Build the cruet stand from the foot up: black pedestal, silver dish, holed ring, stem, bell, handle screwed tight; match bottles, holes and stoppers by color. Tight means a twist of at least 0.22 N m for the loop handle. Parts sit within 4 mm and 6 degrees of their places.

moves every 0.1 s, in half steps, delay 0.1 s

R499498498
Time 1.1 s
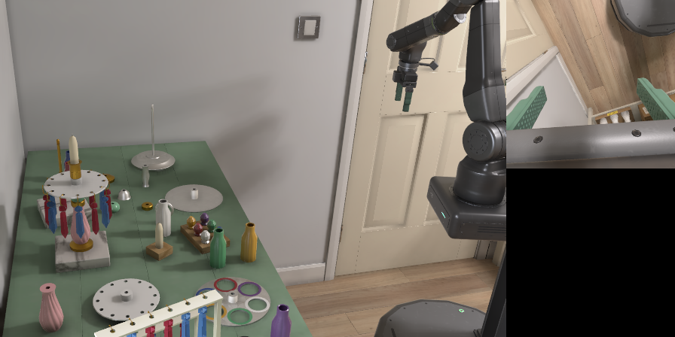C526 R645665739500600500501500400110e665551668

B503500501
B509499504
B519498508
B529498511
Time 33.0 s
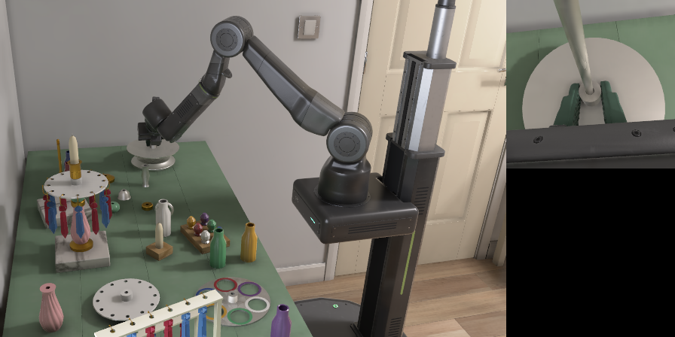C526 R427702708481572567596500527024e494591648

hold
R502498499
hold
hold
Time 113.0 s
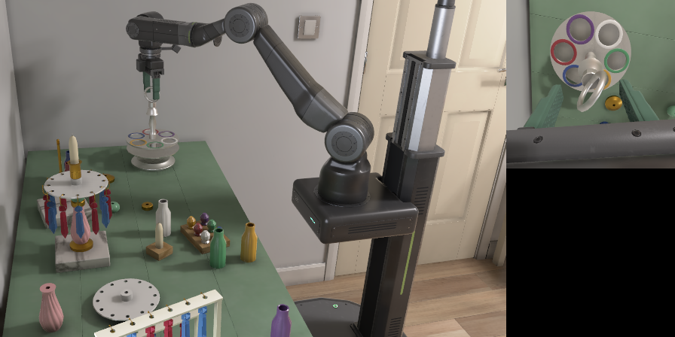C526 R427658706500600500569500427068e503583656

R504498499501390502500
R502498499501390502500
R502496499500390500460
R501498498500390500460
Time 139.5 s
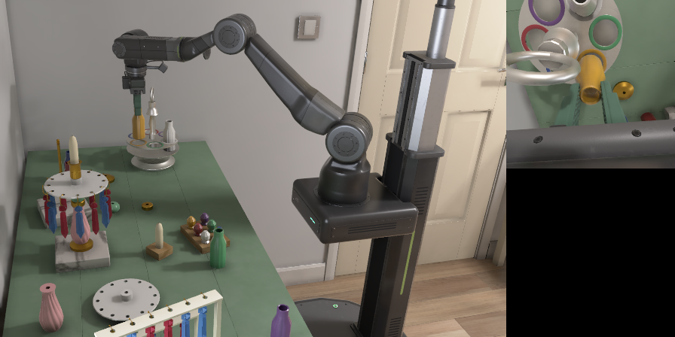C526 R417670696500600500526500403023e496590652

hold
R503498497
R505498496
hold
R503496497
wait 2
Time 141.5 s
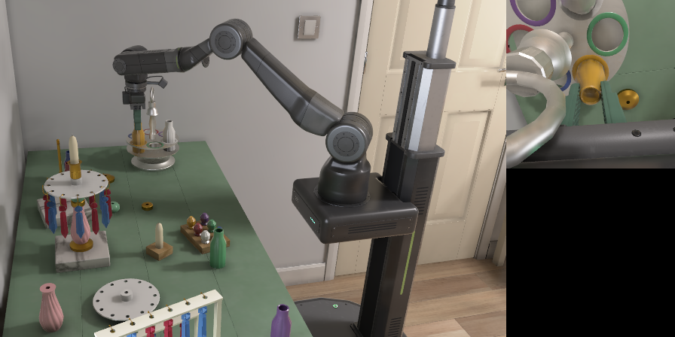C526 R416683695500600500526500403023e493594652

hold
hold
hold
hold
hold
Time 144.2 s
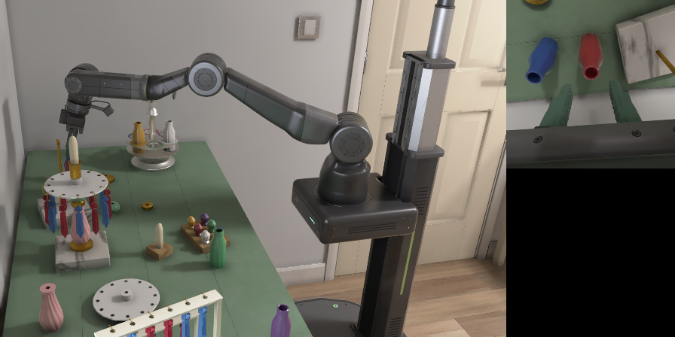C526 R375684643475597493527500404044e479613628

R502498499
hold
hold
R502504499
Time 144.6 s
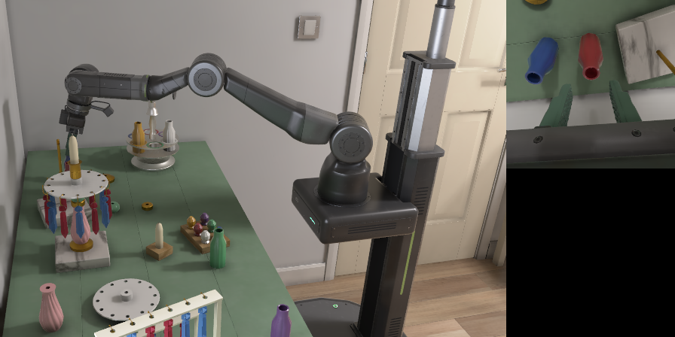C526 R374684643475597493527500404044e479614628

R501516498
R499530496
R499540496
R499542496
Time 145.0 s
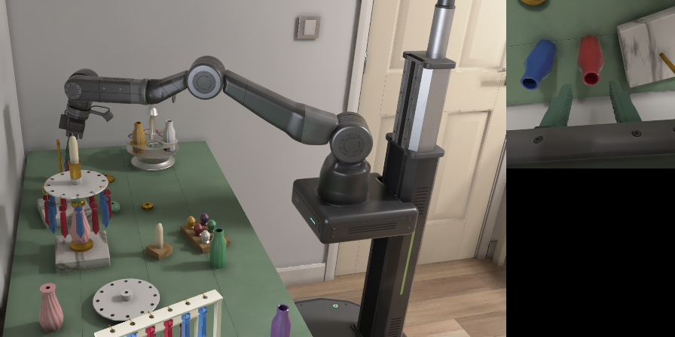C526 R374691643475597493527500404044e478617627

R499536498
R501526498
R502514499
hold
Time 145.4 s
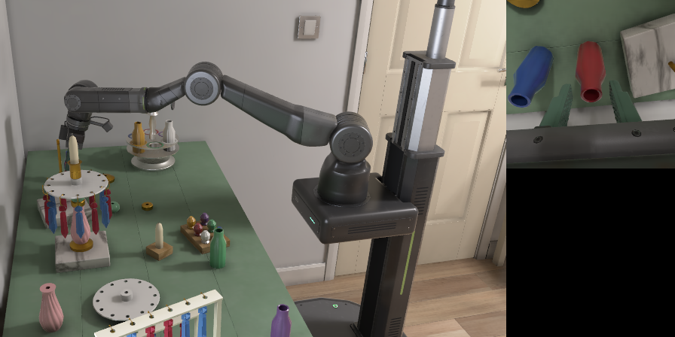C526 R373697643475597493527500404044e477620627

hold
hold
R504498499500500500460
R504498499500500500460
R501498498500500500460
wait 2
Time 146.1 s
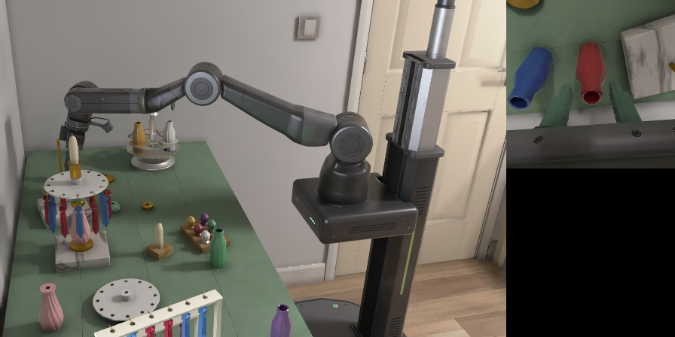C526 R373697643475597493527500404041e477620627

R504496499501500502470
hold
hold
hold
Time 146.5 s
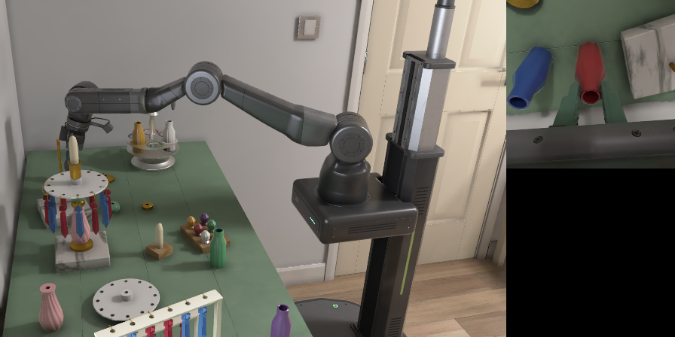C526 R373697643475597493527500404024e477619627

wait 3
R502490499
R502480501
R506466507500498500500
R512452511500496500500
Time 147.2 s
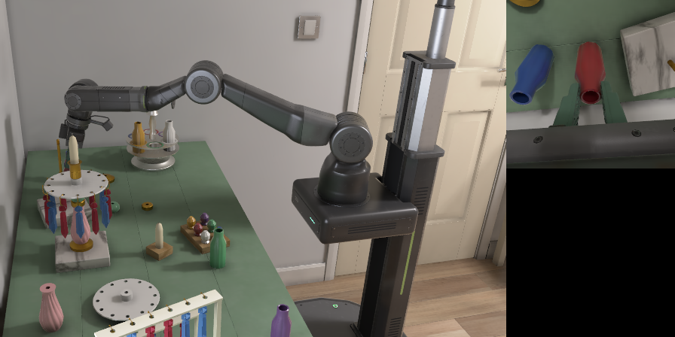C526 R374694643475597493527500404024e478618628

R518438520500492500500
R522428527500490500500
R525424536500488500500
R528422540500486500500
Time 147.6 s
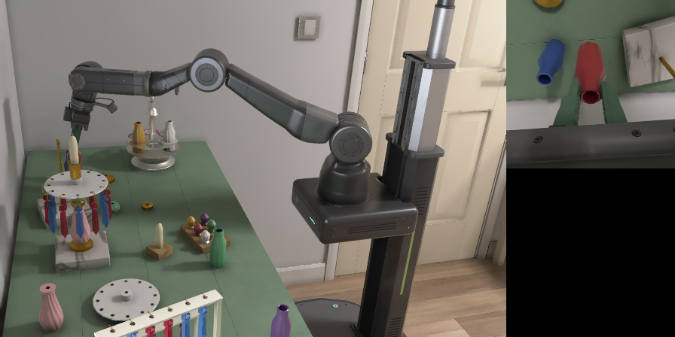C526 R378679649475597491534500406024e481609631

R531422543500486500500
R531422541500486500500
R529422542500484500500
R529422542502484499500
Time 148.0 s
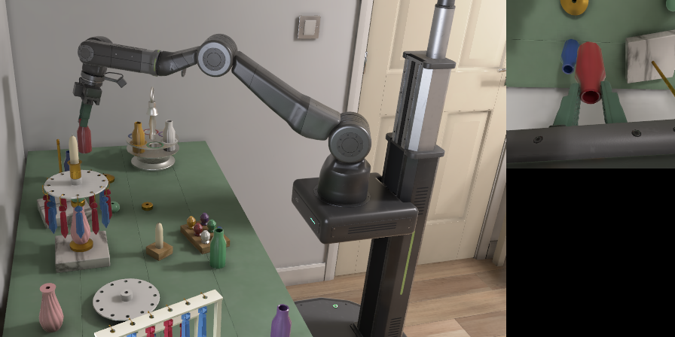C526 R384663659477596488544500410024e486601637

R532424545502486499500
R532428547500486500500
R536438558500486500500
R542454571500484500500
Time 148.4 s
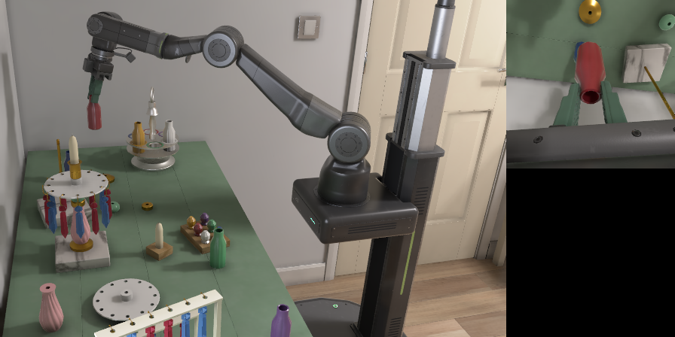C526 R390648670478597486554500416024e489596643

R547472588500484500500
R553484601500486500500
R557496610500486500500
R562502613500484500500
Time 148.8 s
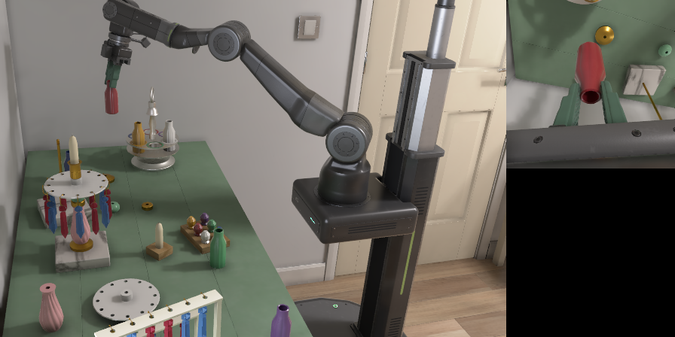C526 R401645691480597484563500422024e494595655

R566506612500484500500
R569508609500484500500
R572512602500482500500
R569516592502480499500
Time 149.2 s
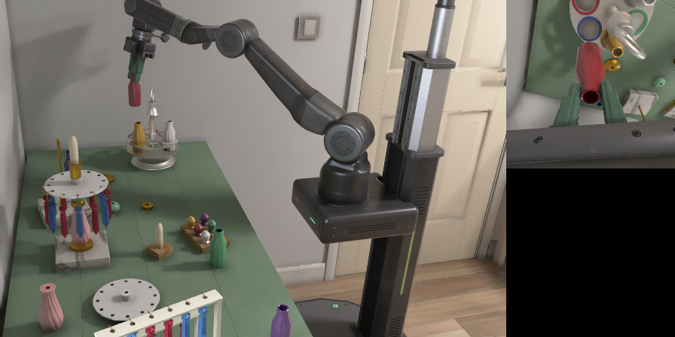C526 R415647715482596481573500431024e498597668

R558524570502482499500
R542530544500484500500
R523540514500484500500
R510548491502484499500
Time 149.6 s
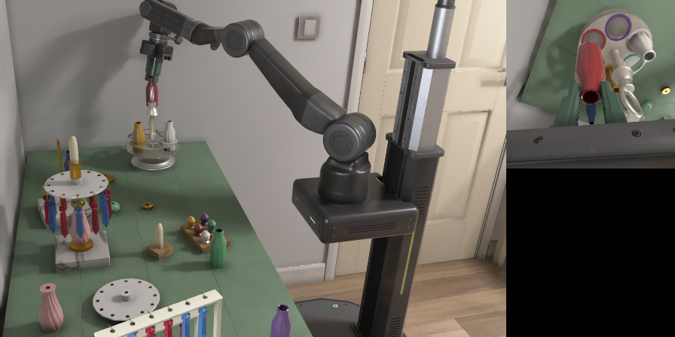C526 R424654726485596479581500441024e501598675

R499552475502486499500
R496550472500488500500
R497546476500492500500
R499536482500494500500
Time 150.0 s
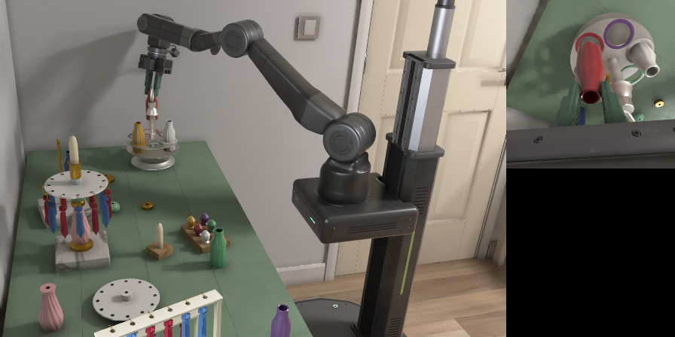C526 R423666721487597478586500449024e500598673

R499524490
R501514496
hold
R503498497501500502500
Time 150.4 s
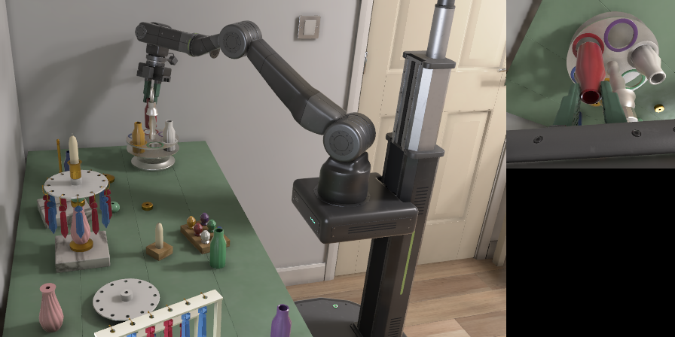C526 R423670720488597478587499450024e500599672

hold
hold
R502502499
R502508499
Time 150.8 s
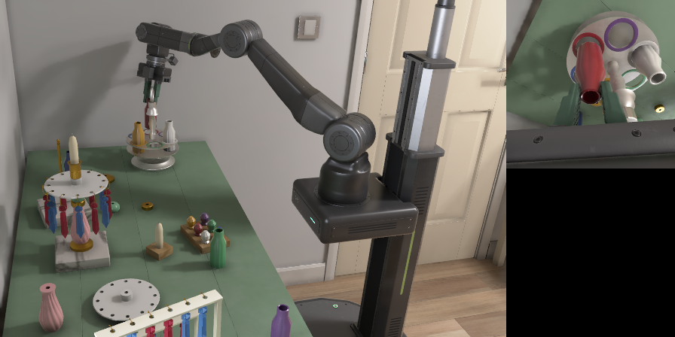C526 R423670720487597478587500450024e500598672

R502516499
R502524499
R502532499
R502538499
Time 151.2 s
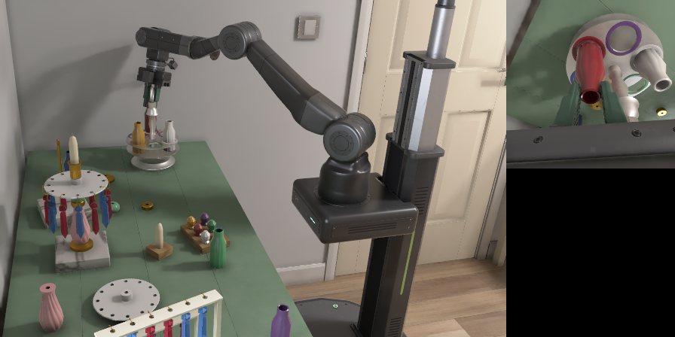C526 R422675720487597478587500450024e499600673

R502534499
R503528497
R503516497
R502508499
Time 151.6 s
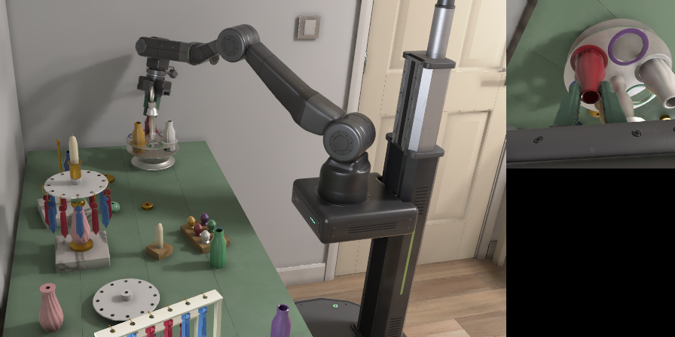C526 R422682720487597478587500450024e498602673

hold
hold
R504500499500500500520
hold
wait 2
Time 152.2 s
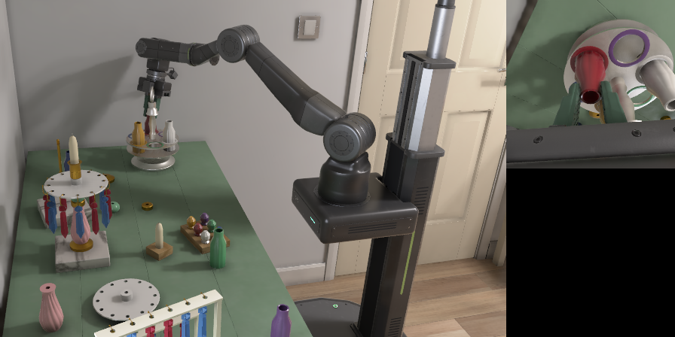C526 R422682720487597478587500450025e498602673

hold
R501498498
hold
hold
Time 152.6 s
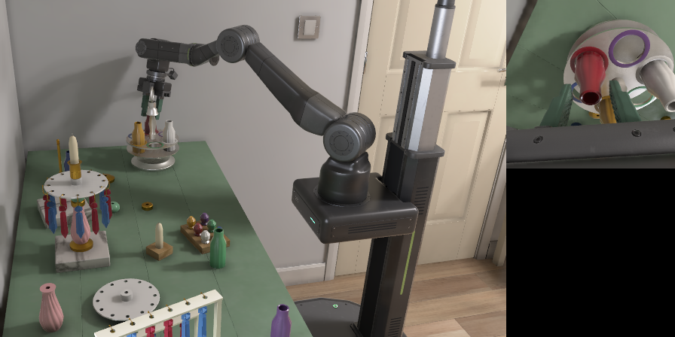C526 R422683720487597478587500450044e498602673

hold
R504488501
R504476501
R504452501
R502428501
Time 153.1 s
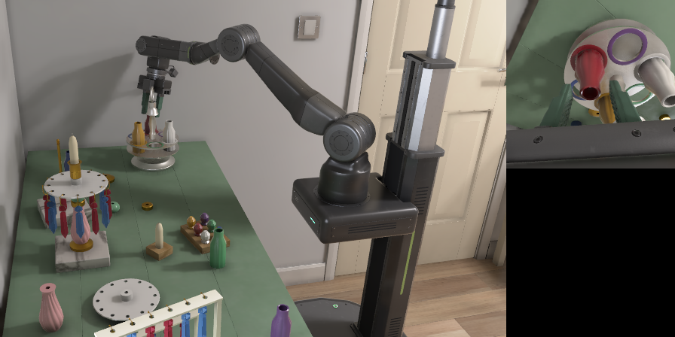C526 R423678720487597478587500450044e499601673

R504398501
R508382498
R518384489
R530398475500498500500
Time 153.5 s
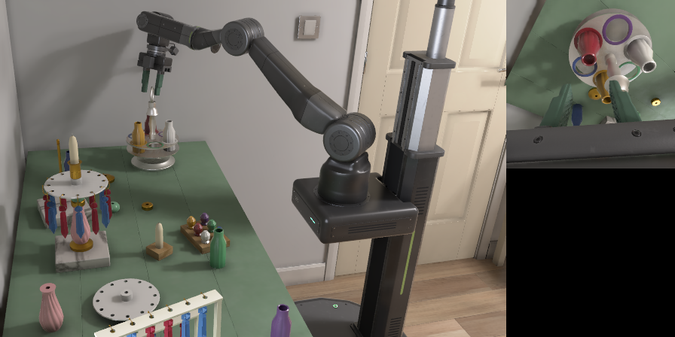C526 R424655720487597478587500450044e502594671

R551424454
R573450435500498500500
R593474419500496500500
R603490411
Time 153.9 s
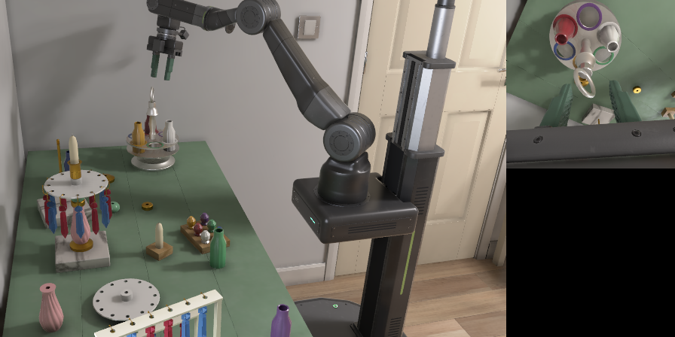C526 R438643707487597478588501452044e517573660

R606498406499496498500
R607500404499496498500
R610500405499496498500
R610498405500496500500
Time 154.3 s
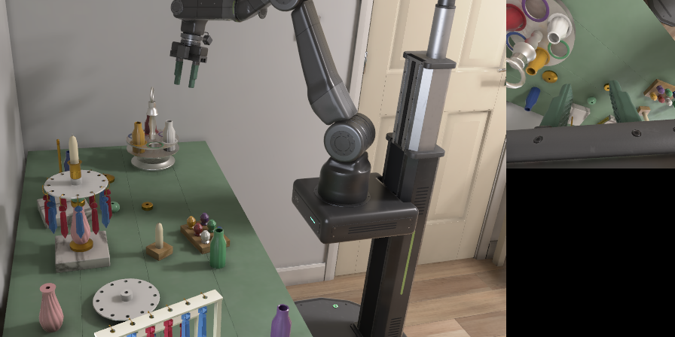C526 R461643687488597477589501454044e538555646

R608498406500496500500
R605500404498496499500
R600500400498494499500
R592498394
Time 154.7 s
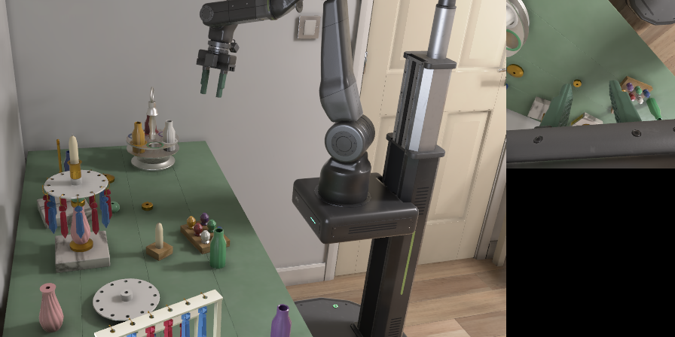C526 R483643666488596477590501457044e560546632

R579498387499496498500
R567500380499496498500
R554500372499496498500
R549498367499496498500
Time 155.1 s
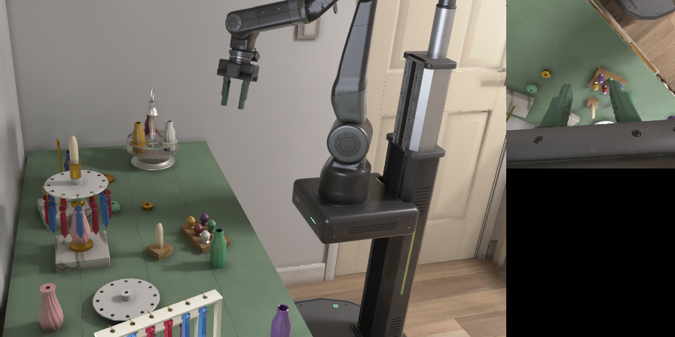C526 R498643641489597477591501459044e581544623

R546498366499496498500
R544498364498496501500
R541498363498496501500
R542498365498496499500
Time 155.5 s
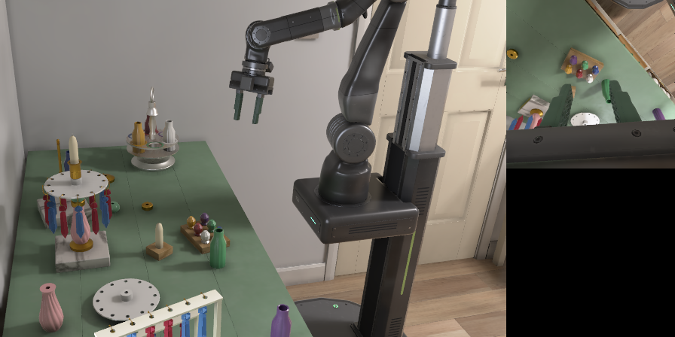C526 R508643612490597477593501462044e598545627

R542500365498496499500
R541504363498496499500
R537510362498496499500
R530520362498496499500
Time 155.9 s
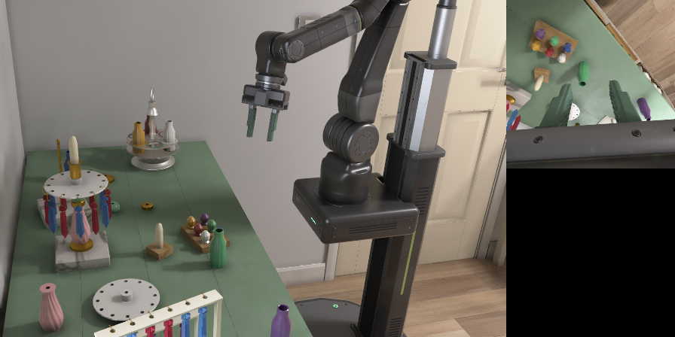C526 R517644583491597477594501465044e595546636

R522530362498496499500
R518538363498496499500
R516544364498496501500
R514548363498496501500
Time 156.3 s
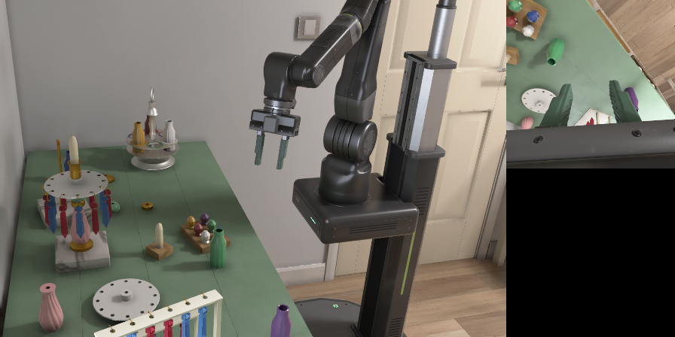C526 R522652555491597476595501467044e581544624

R514550363498496499500
R514550363498496499500
R514548364498496501500
R514550364500496500500
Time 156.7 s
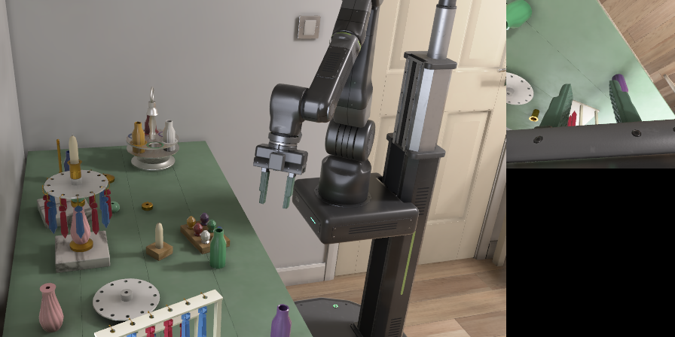C526 R525663526492597476595500470044e571547599

R514550364500496500500
R513550365498496499500
R513550375498496499500
R511552388
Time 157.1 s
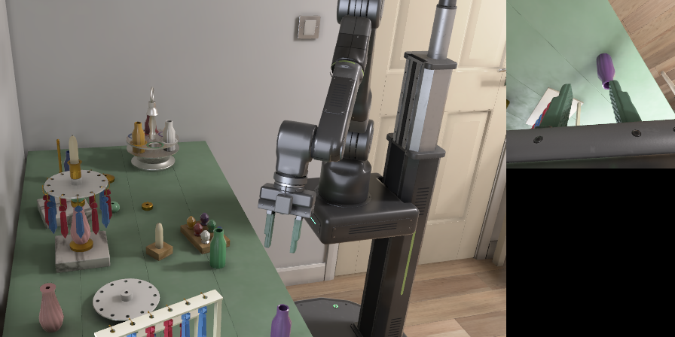C526 R529674499493597476596500473044e567557575

R510550412498498501500
R505544438498498501500
R503530466
R500520487
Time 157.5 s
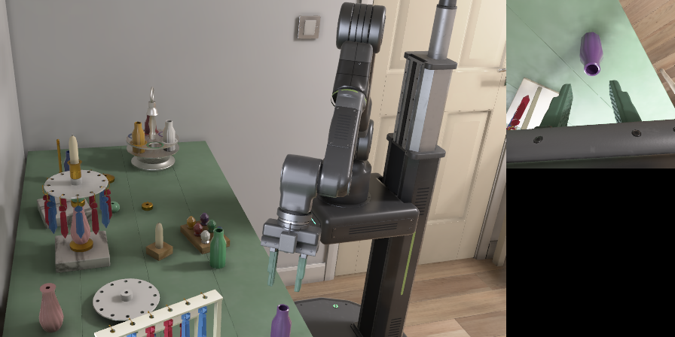C526 R530683484493597475597500474044e565565561

R501510498
hold
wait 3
R499498502
R497500505
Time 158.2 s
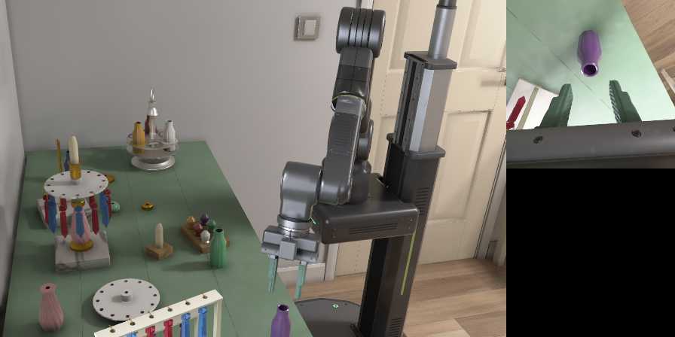C526 R530684484493597475597500474044e565566560

hold
R499498504
hold
hold
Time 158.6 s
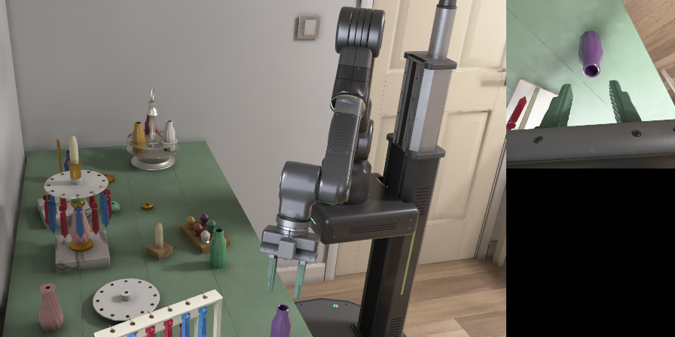C526 R530684484493597475597500474044e565565560

R502508501
R502518501
R502530501
R500540500
R499542498
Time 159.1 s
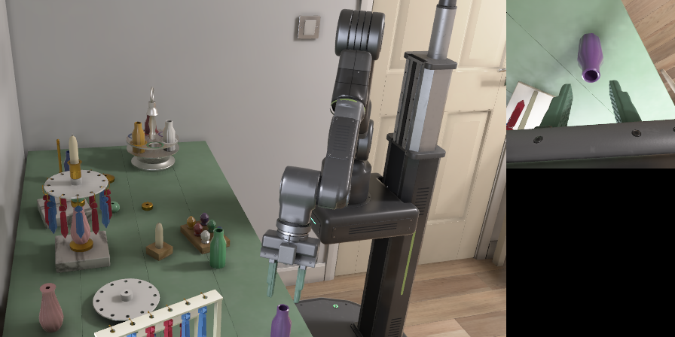C526 R530689484493597475597500474044e564568557

R498538501
R499526502
R501514502
hold
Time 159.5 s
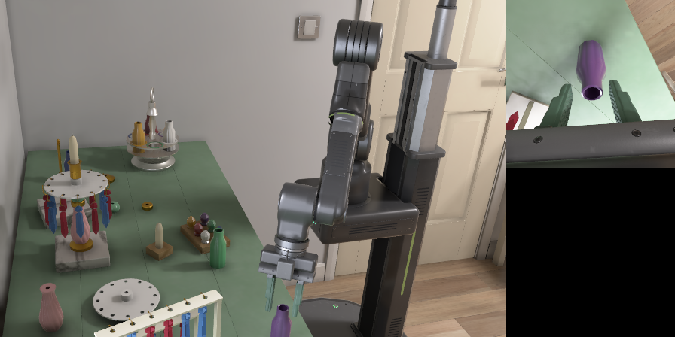C526 R530697484493597475597500474044e563572553

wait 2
R501498502500500500460
R501498502500500500460
R501498502500500500460
hold
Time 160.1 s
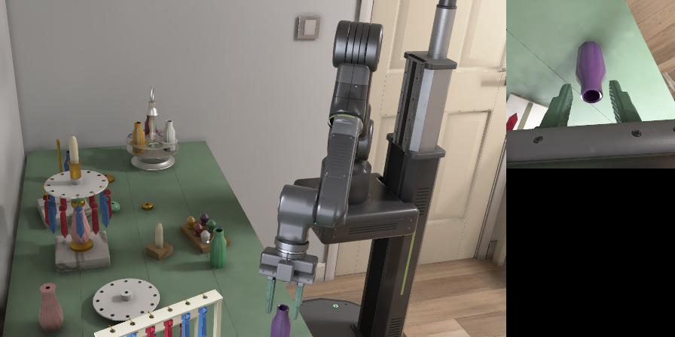C526 R530697484493597475597500474036e564572553

R501498502500500500464
hold
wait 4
R499492502
R500482506
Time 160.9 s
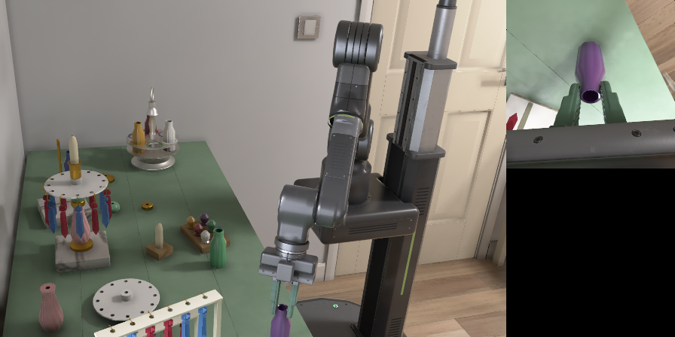C526 R530697484493597475597500474023e564571553

R495470518
R489460532
R480448552
R473438571
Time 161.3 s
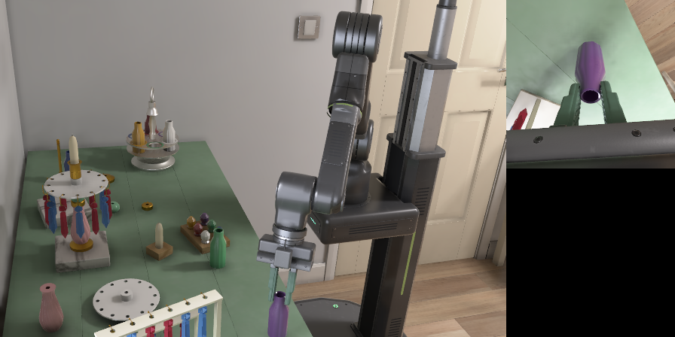C526 R527689490493597475597500474023e563565561

R466436589
R461436601
R459438608
R459438608
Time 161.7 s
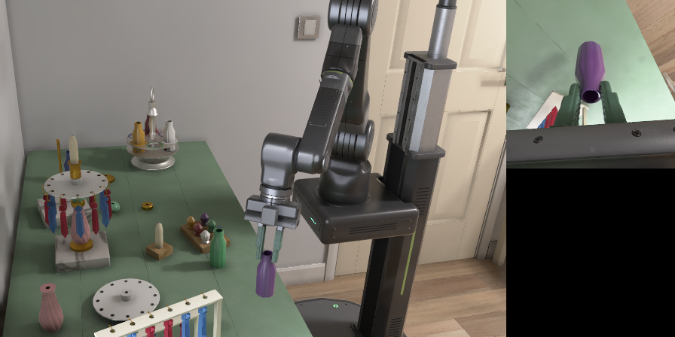C526 R519675511493597475597500474023e563554580

R459438608
R459436608
R459436608
R459438608
